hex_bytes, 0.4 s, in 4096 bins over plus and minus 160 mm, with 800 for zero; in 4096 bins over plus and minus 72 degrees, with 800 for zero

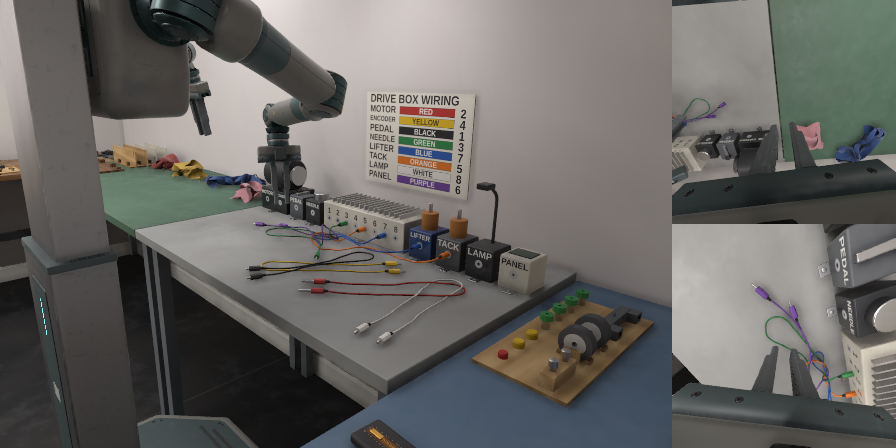R -167 355 1474, 5 97 -22, 97 0 23, 22. L -449 168 1703, 16 97 16, -72 0 70, 22. Base. Camera 460, 0 28 96, 100 0 0

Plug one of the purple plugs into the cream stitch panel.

8EE712806918804CA4D48800800800800800800D47800800800
